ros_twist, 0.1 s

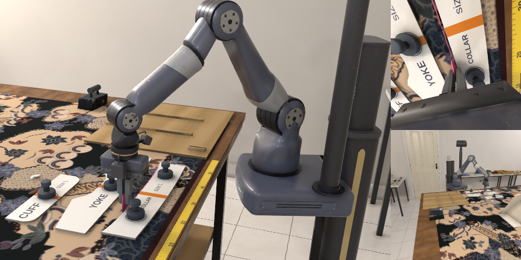R 494 234 34, 0 -1 -100, -95 31 0, 6. Base. Camera 381 1291 614, -5 -94 -35, -100 4 4

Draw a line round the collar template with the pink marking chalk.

twist: {linear: {x: 0.017, y: 0.048, z: -0.011}, angular: {x: 0.00, y: 0.00, z: 0.00}}
gripper: {position: 0.005}
cmd_vel: {linear: {x: 0.000, y: 0.000}, angular: {z: 0.00}}
